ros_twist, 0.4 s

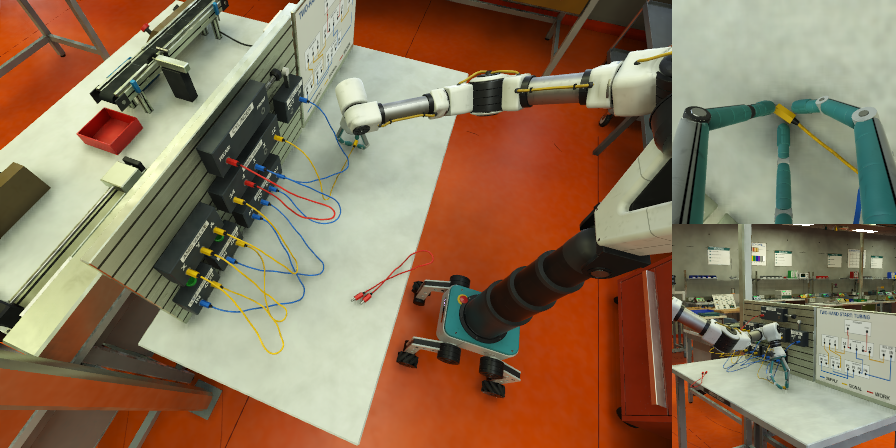R 670 -307 14, 0 -34 -94, 0 94 -34, 22, tips 0 -18 200, 16 8 199, -15 8 199. Base. Camera 491 507 899, 14 -47 -87, -95 -31 2

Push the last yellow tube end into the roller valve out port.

twist: {linear: {x: 0.000, y: 0.000, z: 0.000}, angular: {x: 0.00, y: 0.00, z: 0.00}}
gripper: {position: 0.024}
thumb: {thumb_x: 0.000, thumb_y: 0.000, thumb_z: 0.000}
index: {index_x: -0.001, index_y: 0.004, index_z: 0.000}
middle: {middle_x: -0.002, middle_y: 0.001, middle_z: 0.001}
cmd_vel: {linear: {x: 0.000, y: 0.000}, angular: {z: 0.000}}
